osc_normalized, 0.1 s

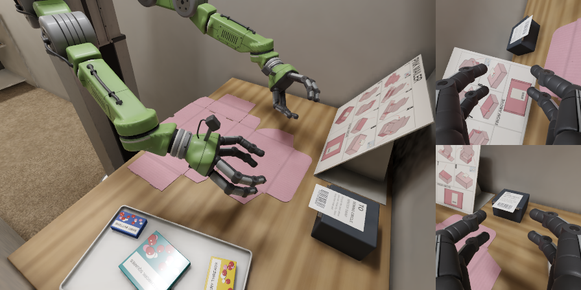R 697 -239 957, 88 35 -31, 38 -92 5, 59, tips 18 -38 146, 18 38 147, -18 38 147, -18 -38 147. L 720 52 966, 77 -57 -30, -49 -22 -84, 60, tips 18 38 147, 18 -37 147, -18 -37 147, -18 37 147. Base. Camera 775 -553 1318, -35 65 -68, 87 50 3

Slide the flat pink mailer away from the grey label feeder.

[-0.056, 0.014, -0.042, -0.101, 0.037, 0.080, 0.06, 0.000, 0.000, 0.000, 0.000, 0.000, 0.000, 0.000, 0.000, 0.000, 0.000, 0.000, 0.000, -0.051, -0.001, -0.059, 0.060, 0.078, -0.045, 0.05, 0.000, 0.000, 0.000, 0.000, 0.000, 0.000, 0.000, 0.000, 0.000, 0.000, 0.000, 0.000, 0.000, 0.000, 0.000]
